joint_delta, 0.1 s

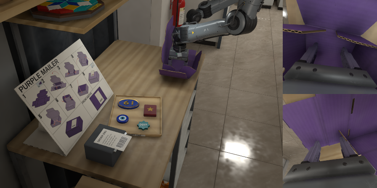R joints 3 11 -28 71 -21 -46 41, 425 -97 33, 27 23 -93, -15 97 20, 59. L joints 3 7 -29 69 -20 -67 -35, 363 115 15, 0 0 -100, 99 13 0, 70. Torso joints 759. Base. Camera 16 1374 771, 33 -74 -58, -91 -41 1

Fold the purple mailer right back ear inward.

R492492402513642475476501 L504499491479509516499499 T498 B500500500
